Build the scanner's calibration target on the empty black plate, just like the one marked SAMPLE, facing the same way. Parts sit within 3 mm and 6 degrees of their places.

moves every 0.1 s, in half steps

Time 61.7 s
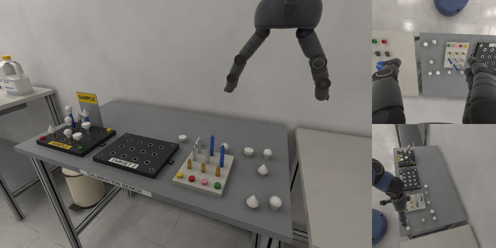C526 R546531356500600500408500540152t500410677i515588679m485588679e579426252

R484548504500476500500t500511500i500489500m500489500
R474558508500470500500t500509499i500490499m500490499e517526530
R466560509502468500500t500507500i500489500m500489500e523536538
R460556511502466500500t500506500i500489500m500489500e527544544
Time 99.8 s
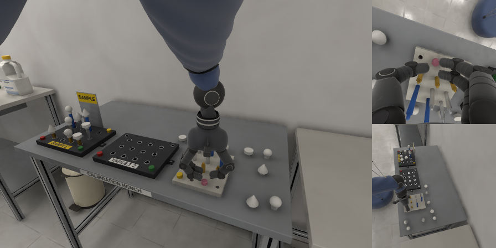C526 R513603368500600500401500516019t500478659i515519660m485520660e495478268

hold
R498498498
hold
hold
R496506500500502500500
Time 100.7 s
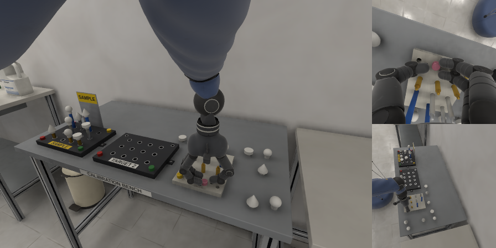C526 R513609368500600499401500517018t500479659i515519660m485520660e496481269

R496508500t500505500i500495500
R498502500t500504500i500494500m500495500
Rt500499500i500495500m500495500
Rt500499499i500499499m500499499
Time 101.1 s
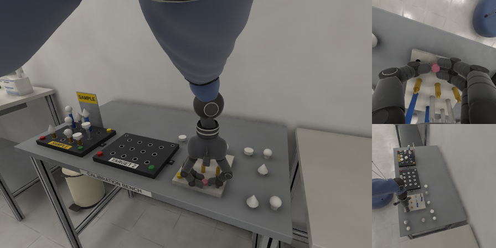C526 R513610368500600500401500517010t500483659i515515661m485515661e496481270

Rt500502498i500499498m500499498
Ri500500499m500499499
Rt500503499i500499500
Ri500498500m500498500
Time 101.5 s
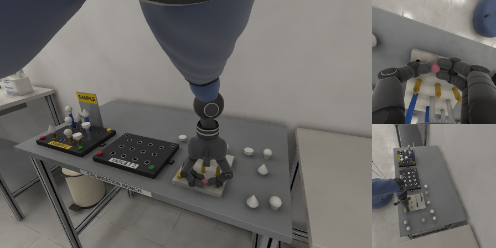C526 R513610368500600500401500517009t500483658i515515659m485515659e496482270

hold
hold
R498486498
R496468500
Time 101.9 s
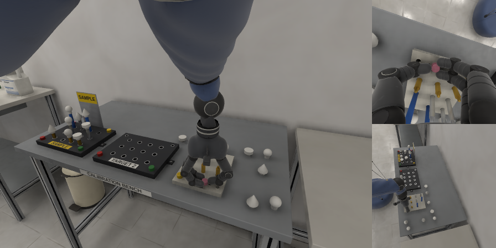C526 R513609368500600500401500517009t500483658i515515660m485515660e496481269

R484450510
R468438525t500502500
R449444545m500498499
R431462561500500502500i500498499m500497499
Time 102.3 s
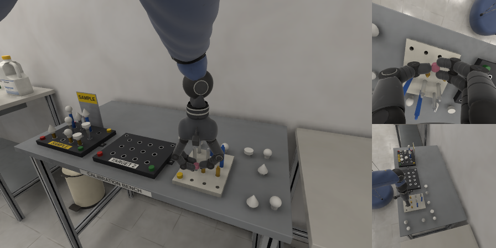C526 R505598376501600500401501517009t500483658i515515660m485515660e494474273

R423478569
R421488571i500497499
R421492571t500503499
R419494573502500504500
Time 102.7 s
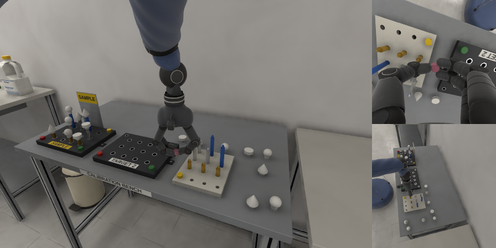C526 R488596392500600499401500517009t500483658i515514660m485515660e492464291

R419494573
R419494571
R419494571504500502500
R419496573
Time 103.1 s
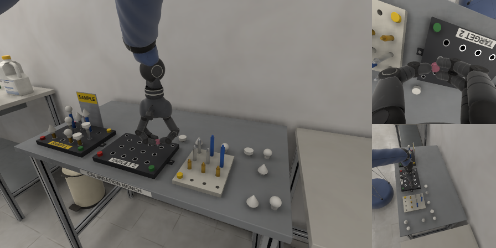C526 R470595408499600500401499517009t500483658i515514660m485515660e489457310

R421496573
R421494575502500504500e485496582
R421494573
R421498571e485506580
